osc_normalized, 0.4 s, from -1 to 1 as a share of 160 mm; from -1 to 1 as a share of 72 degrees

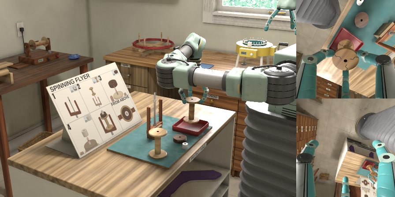R 305 -424 413, 0 0 -100, 0 100 0, 142, tips 0 -82 147, 71 41 147, -71 41 147. L 490 20 154, 0 0 -100, 25 97 0, 63, tips 0 40 146, 35 -20 146, -34 -19 146. Base. Camera -394 1289 745, 62 -70 -36, -75 -67 0

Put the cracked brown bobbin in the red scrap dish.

[0.000, 0.000, 0.000, 0.000, 0.000, 0.000, -1.00, 0.000, 0.000, 0.000, 0.000, 0.000, 0.000, 0.000, 0.000, 0.000, 0.003, -0.003, -0.009, 0.000, 0.000, 0.000, 0.32, 0.000, 0.000, 0.000, -0.009, -0.006, -0.001, 0.000, 0.000, 0.000, 0.000, 0.000, 0.000]
